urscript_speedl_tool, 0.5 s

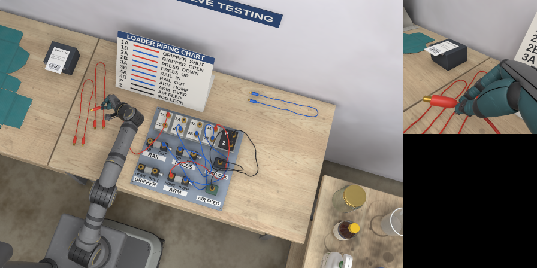R -380 1806 663, -68 73 -6, -10 0 100, 0, tips 13 34 106, 14 46 106, 5 37 56. Base. Camera 1957, 2 96 29, 100 -2 0

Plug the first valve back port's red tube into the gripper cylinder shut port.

speedl(in_tool([-0.102, -0.208, -0.102, 0.29, -0.83, -0.61]), a=5)
rq_move(255)
set_thumb([0.000, 0.006, -0.004])
set_index([0.000, -0.006, -0.002])
set_middle([0.000, 0.002, -0.007])
set_base([0.000, 0.000, 0.000])
